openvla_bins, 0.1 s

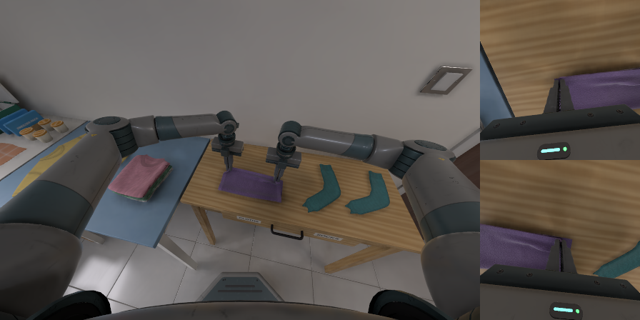R 170 84 737, 0 67 75, 97 19 -17, 4. L -52 37 780, 0 67 75, 97 19 -17, 3. Base. Head 0 48. Camera 1416, 0 -67 -75

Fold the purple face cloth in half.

128 128 128 128 130 128 11 128 128 128 128 128 128 0 128 128 128 128 128
